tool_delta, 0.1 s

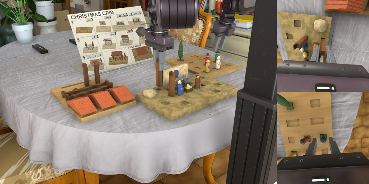R 380 388 1363, -15 97 21, 82 0 57, 35. L 69 357 1008, 0 100 0, -58 0 82, 17. Base. Camera 1252, -1 42 91, 100 2 0

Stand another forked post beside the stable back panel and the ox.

R500500500 L500500507500500500483 B500500500
